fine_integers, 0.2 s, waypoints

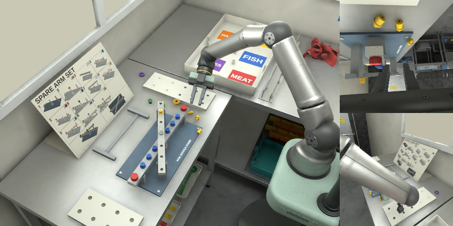R 540 -41 96, -14 84 -52, -99 -17 0, 25. Camera 168 891 1089, 32 -60 -73, -88 -48 0
54029,-4080,9551,-17509,14849,9891,2516

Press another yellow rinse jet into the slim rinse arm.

52699,-5020,4351,-17692,15271,9465,2516
